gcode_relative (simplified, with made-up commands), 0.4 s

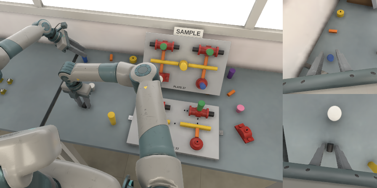R 532 197 14, 0 0 -100, -10 -99 0, 38. L 834 289 78, 28 -51 -81, -87 -49 0, 43. Base. Camera 14 -218 964, 55 12 -83, 18 -98 -2

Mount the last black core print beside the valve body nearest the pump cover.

T1 G91 G1 X-0.3 Y0.4 Z-0.9 A0.4 B-0.1 C0.0 S0.0
